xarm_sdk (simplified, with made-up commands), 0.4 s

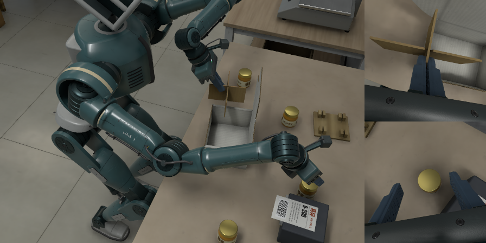R 706 -179 130, 41 44 -80, 74 -68 0, 72. L 386 38 164, 53 11 -84, 20 -98 -1, 2. Base. Camera 584 -908 1001, -23 65 -72, 94 34 1
right.set_servo_cartesian([706.0, -179.0, 129.5, -180.0, -37.2, 47.3])
right.set_gripper_position(556)
left.set_servo_cartesian([386.2, 37.5, 164.3, -179.5, -33.1, 11.0])
left.set_gripper_position(14)
base.move(0.0, 0.0, 0.0)

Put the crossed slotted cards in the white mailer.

right.set_servo_cartesian([705.9, -178.8, 129.6, -180.0, -37.2, 47.3])
left.set_servo_cartesian([403.4, -47.9, 165.1, -180.3, -33.2, 9.9])
left.set_gripper_position(3)
base.move(0.0, -0.2, 0.0)
